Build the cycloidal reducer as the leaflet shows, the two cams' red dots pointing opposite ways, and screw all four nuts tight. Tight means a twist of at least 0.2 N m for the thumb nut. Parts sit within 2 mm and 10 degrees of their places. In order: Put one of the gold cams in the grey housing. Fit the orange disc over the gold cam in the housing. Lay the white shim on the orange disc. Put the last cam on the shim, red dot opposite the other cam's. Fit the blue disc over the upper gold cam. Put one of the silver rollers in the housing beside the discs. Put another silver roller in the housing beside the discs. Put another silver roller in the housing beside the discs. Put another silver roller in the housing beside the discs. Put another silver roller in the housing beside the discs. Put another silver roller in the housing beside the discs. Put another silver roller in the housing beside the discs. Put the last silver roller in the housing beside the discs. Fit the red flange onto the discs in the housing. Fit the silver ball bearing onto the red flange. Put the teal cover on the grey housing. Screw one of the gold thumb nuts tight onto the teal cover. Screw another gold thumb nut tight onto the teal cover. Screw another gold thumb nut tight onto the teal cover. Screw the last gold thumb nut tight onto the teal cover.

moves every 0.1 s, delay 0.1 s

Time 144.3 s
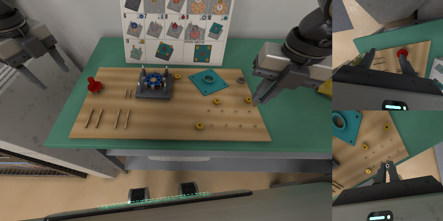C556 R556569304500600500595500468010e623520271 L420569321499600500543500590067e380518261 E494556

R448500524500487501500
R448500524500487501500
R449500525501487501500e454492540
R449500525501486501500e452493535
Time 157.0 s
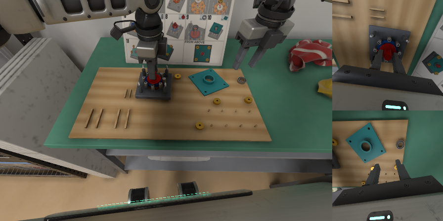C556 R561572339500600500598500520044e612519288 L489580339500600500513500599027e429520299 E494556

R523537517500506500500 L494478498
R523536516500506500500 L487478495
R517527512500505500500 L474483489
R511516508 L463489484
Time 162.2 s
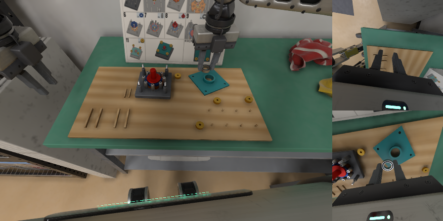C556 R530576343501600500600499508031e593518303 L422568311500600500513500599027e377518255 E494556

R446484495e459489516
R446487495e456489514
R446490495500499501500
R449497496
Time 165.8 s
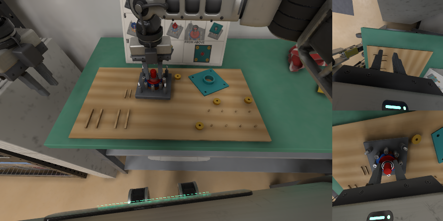C556 R489584339500600500600500508044e556522314 L422569311500600500513500599027e377518254 E494556

hold
hold
hold
R500492500
R500483500
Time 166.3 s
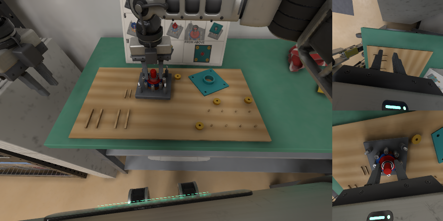C556 R489584339500600500600500508037e556522314 L422569311500600500513500599027e377518254 E494556

R502473500
R505470500
R514478502
R525491504500500499519
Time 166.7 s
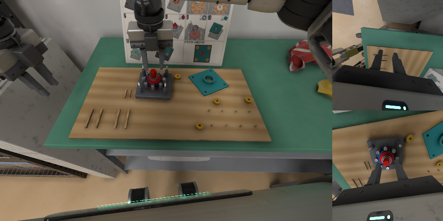C556 R490573340500600500600500508037e557517313 L422569311500600500513500599027e377518255 E494556

R538502506
R546509506500500500500
R550516506e544506491 L500500500
R551520507e541506489
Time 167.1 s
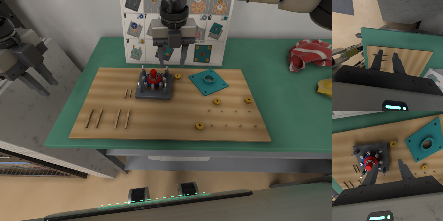C556 R507574342500600500600500508056e570517312 L422569311500600500513500599027e377518254 E494556

R551522507
R551522506
R548520506
R542518506
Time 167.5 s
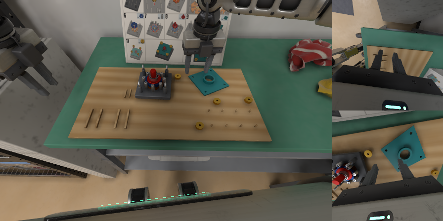C556 R529583345500600500600500508056e587520307 L422569311500600500513500599027e377518254 E494556

R530513505
R519509502
R509504501
hold
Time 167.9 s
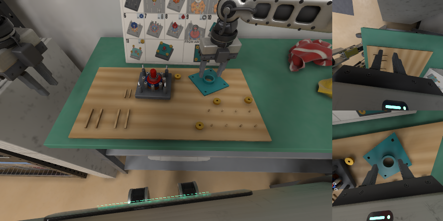C556 R540588347500600500600500508056e595523302 L422569311500600500513500599027e377518254 E494556

hold
hold
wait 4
R500503499
R499507499500501500500
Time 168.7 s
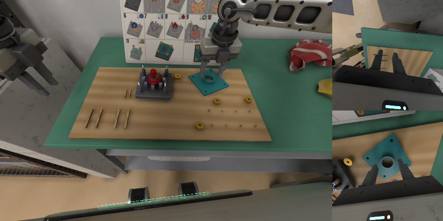C556 R540588347500600500600500508056e596524302 L422569311500600500513500599027e377518254 E494556

R500509499
R500508500
R500506500
R500504500
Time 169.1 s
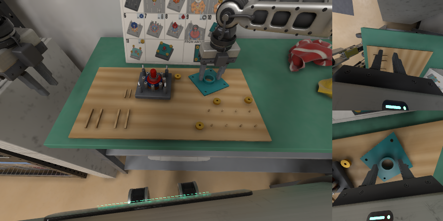C556 R540591347500600500600500507056e596525302 L422569311500600500513500599027e377518254 E494556

R500504500
R500504500
R500503500
hold
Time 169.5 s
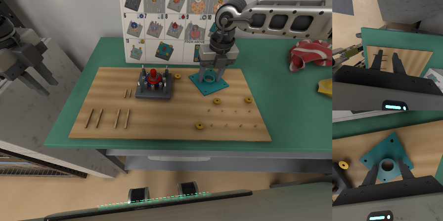C556 R540593347500600500600500507056e595526302 L422569311500600500513500599027e377518254 E494556

hold
R500500500500500500460
R500500500500500500460
R500500500500500500460
R500500500500500500490
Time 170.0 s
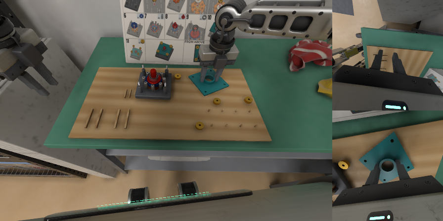C556 R540593347500600500600500507043e595526302 L422569311500600500513500599027e377518254 E494556

R500500500500500500490
R500500500500500500490
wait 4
R499495500
R496489499500501500500
R486480498500504500500
R477472497500507500500
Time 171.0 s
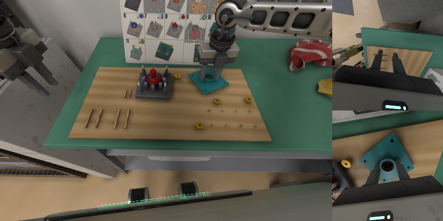C556 R539590346500600500600500506043e595525302 L422569311500600500513500599027e377518254 E494556

R466467496500509500500
R458467494500511500500e473480512
R455470493500512500500
R455474494500513500500
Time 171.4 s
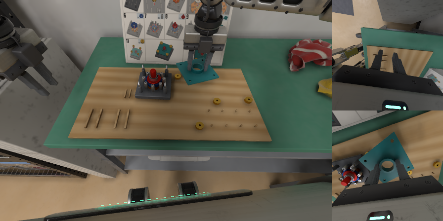C556 R526579345500600500600500494043e587519306 L422569311500600500513500599027e377518254 E494556

R454484494500513500500
R454492494500513500500
R454498493500512500500
R456500494500512501500
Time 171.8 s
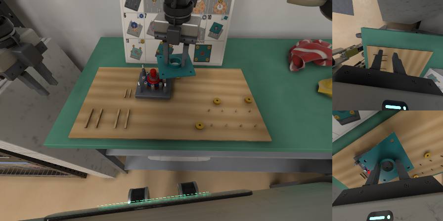C556 R507571342501600500597499475043e571514311 L422569311500600500513500599027e377518254 E494556

R463504495500510501500
R472507496500508500500
R483511497501505500500
R492512499
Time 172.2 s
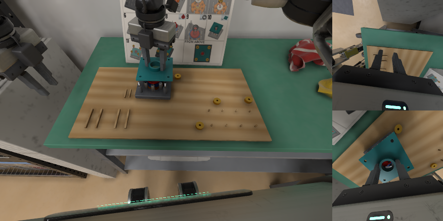C556 R491572339501600499592499460043e558515313 L422569311500600500513500599027e377518254 E494556

R498508500
R500503500
hold
hold
hold
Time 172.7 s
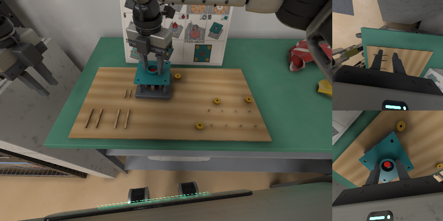C556 R489576339500600500591500459043e556517313 L422569311500600500513500599027e377518254 E494556

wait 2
R500501501501501500500
R500503501503501501500
R500506500504501501500
R500507499504500501500
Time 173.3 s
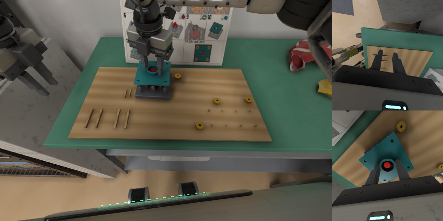C556 R489577339500600503591502458043e556517313 L422569311500600500513500599027e377518254 E494556

R500507499502500500500
R500506500
R500504500
R500502500
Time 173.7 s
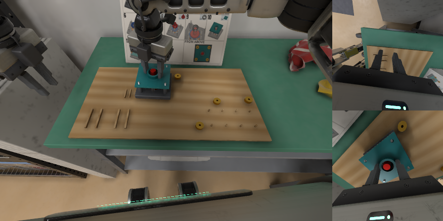C556 R489580339500600506591503458043e557518313 L422569311500600500513500599027e377518254 E494556

R500500501
R500500502
R500500501498500500500
R500500501497500500500
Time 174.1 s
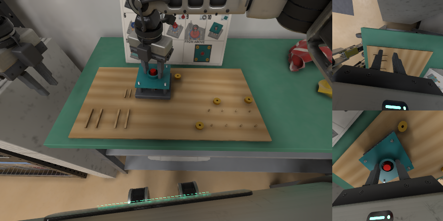C556 R489580339500600505591502458043e557518313 L422569311500600500513500599027e377518254 E494556

R500500501497500499500
R500501501497500499500
R500502501
R500504500
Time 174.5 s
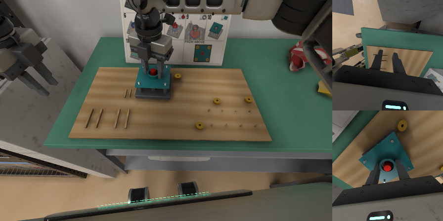C556 R489581339500600500591500458043e556519313 L422569311500600500513500599027e377518255 E494556

R500503500500500500500
hold
hold
R500500501500500500514
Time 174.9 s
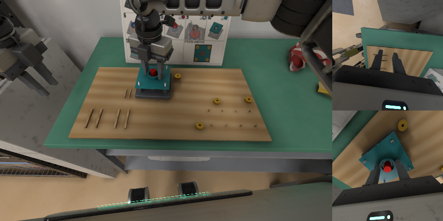C556 R489582339500600500591500458043e556520313 L422569311500600500513500599027e377518254 E494556

R500500500500500500511
hold
hold
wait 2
R500493500
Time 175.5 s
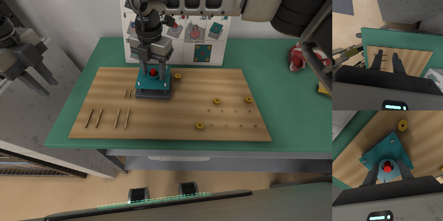C556 R489582339500600500591500458054e555520313 L422569311500600500513500599027e377518254 E494556

R501484500
R504473496500498500500
R508470490500496500500
R516478480500493500500
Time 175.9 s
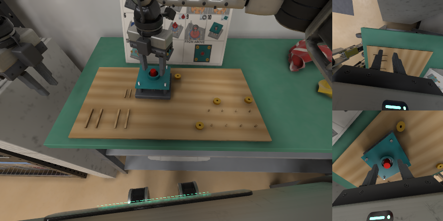C556 R489575339500600500591500459054e557517313 L422569311500600500513500599027e377518254 E494556

R524491472500490500483e532490495
R530504466500488500500
R532512463499486500500
R533519462499486500500
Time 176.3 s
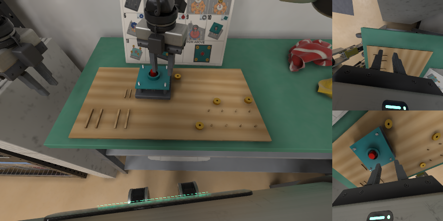C556 R499570328500600501596500471037e569513311 L422569311500600500513500599027e377518254 E494556

R533524462499486500500
R533526462499486500500
R532526462500486500500
R530524464500487500500e530509486
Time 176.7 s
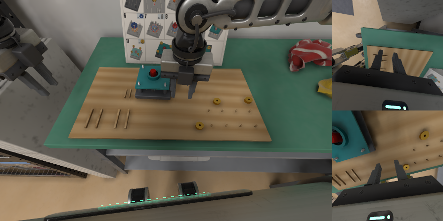C556 R513580312500600500600500492037e585517307 L422569311500600500513500599027e377518254 E494556

R528522468499488499500
R520515477499491499500
R512509486499495500500
R506505494500498500500
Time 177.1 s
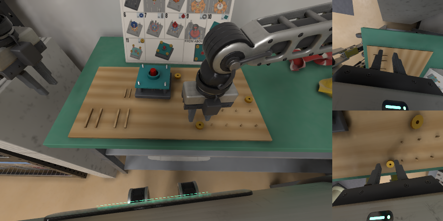C556 R524588299500600500600500509037e595520302 L422568311500600500513500599027e377518254 E494556

R502502498
hold
hold
hold
hold
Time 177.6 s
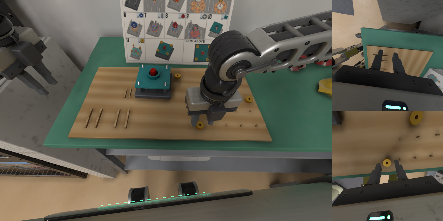C556 R526589297500600500599500511037e597521301 L422568311500600500513500599027e377518254 E494556

hold
R499504500
R498507500500501500500
R499509500
R500508500
R500507500
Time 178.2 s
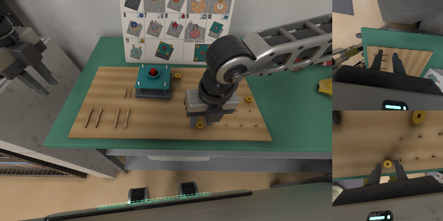C556 R525591297500600500599500510037e596522302 L422568311500600500513500599027e377518254 E494556

R500505500
R500503500
hold
hold
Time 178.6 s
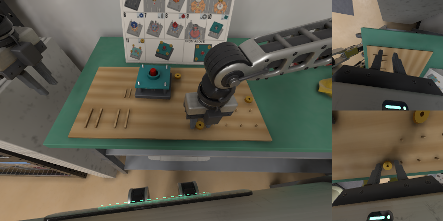C556 R525594297500600500599500510037e596524302 L422568311500600500513500599027e377518254 E494556

R500500500500500500463
hold
hold
hold
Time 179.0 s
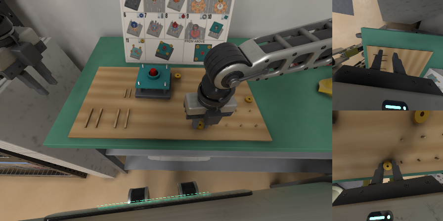C556 R525594297500600500599500510023e596524302 L422568311500600500513500599027e377518254 E494556

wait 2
R500497500
R499493501
R497488505500498500500
R494483512500495500500
R489481524500492500500
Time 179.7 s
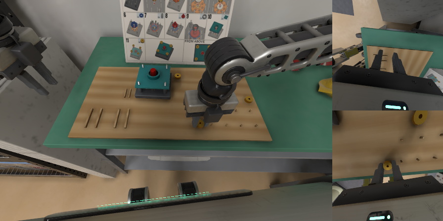C556 R525592298500600500599500511023e596522302 L422568311500600500513500599027e377518254 E494556

R483480535500488500500
R480479542500485500500e478489511
R478479545500484500500e477487511
R478479546501484500500
